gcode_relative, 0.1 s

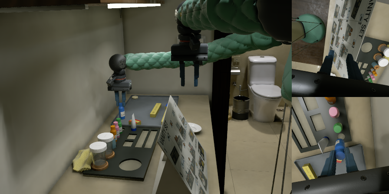R 821 -421 156, 0 0 -100, 96 -26 0, 20. L 568 55 381, 0 0 -100, 97 -24 -1, 30. Base. Camera 740 921 620, -3 -95 -31, -100 5 -4

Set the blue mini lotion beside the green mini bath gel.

T1 G91 G1 X0.6 Y0.0 Z-8.1 A-0.1 B-0.3 C-0.5 S12.6
